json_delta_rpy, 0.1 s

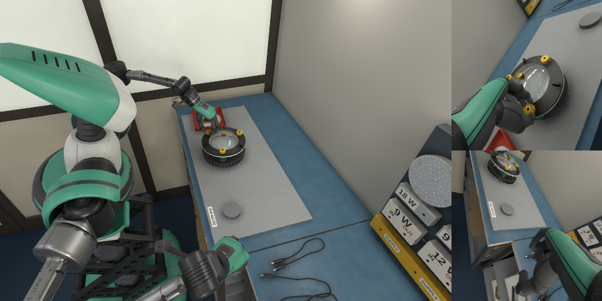R 362 -380 956, 1 0 -100, 71 70 1, 30, tips 16 16 107, 16 78 107, 6 43 74, -10 40 66, -21 39 60. L 455 237 905, 0 2 -100, -84 54 1, 18, tips 15 -32 124, 24 -64 125, 6 -66 125, -10 -41 58, -21 -40 53. Base. Camera 296 -664 1605, 19 72 -67, 96 -27 -1

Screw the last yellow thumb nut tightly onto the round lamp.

{"left": {"position": {"x": 0.3, "y": 0.6, "z": -0.2}, "rotation": {"roll": -0.1, "pitch": 0.1, "yaw": -10.4}, "grip": 0.03}}
